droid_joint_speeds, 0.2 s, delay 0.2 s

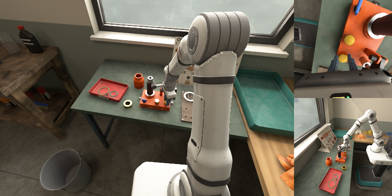R joints -9 29 115 0 36 82, 528 74 55, 0 0 -100, 96 28 0, 29. Torso joints 488. Base. Camera 1 156 684, 65 5 -75, 8 -100 0

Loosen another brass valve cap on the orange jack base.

[0.00, 0.02, -0.03, -0.01, 0.05, -2.25, 0.85, 0.000, 0.000, 0.000, 0.00]
